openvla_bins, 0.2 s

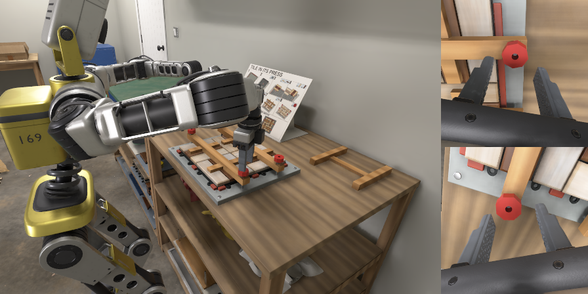R 78 47 784, -1 88 47, 44 -41 80, 50. L -109 -100 1049, -2 89 46, -32 -44 84, 50. Base. Camera 1364, 2 -89 -46

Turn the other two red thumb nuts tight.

135 123 130 129 74 99 115 135 125 131 129 55 90 115 128 128 128
